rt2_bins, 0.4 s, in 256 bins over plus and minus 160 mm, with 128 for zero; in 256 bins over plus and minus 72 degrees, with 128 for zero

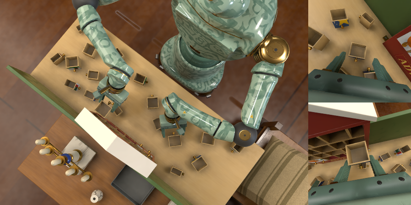R 608 -131 222, 58 0 -81, 0 -100 0, 53. L 531 158 81, 40 40 -83, 71 -71 0, 76. Base. Camera 569 84 1335, -8 -6 -100, -62 79 0

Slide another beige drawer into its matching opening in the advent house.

0 142 128 128 128 129 128 156 128 134 102 129 127 129 78 128 128 128
